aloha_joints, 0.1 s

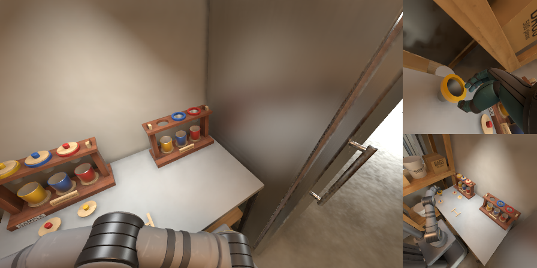R joints -59 49 5 68 -29 21 32, 371 567 118, 9 12 -99, 61 78 15, 29, tips 13 18 104, 20 60 105, 5 60 105. Torso joints 586. Base. Camera 12 114 710, 66 -43 -62, -54 -84 0
[-1.033, 0.850, 0.082, 1.179, -0.501, 0.359, 0.552, 0.37, 0.013, 0.018, 0.104, 0.020, 0.060, 0.105, 0.005, 0.060, 0.105, 0.586, 0.000, 0.000, 0.000]

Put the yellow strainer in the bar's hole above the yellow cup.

[-1.055, 0.895, 0.080, 1.141, -0.505, 0.341, 0.559, 0.36, 0.012, 0.018, 0.104, 0.020, 0.060, 0.105, 0.005, 0.060, 0.105, 0.586, 0.000, 0.000, 0.000]
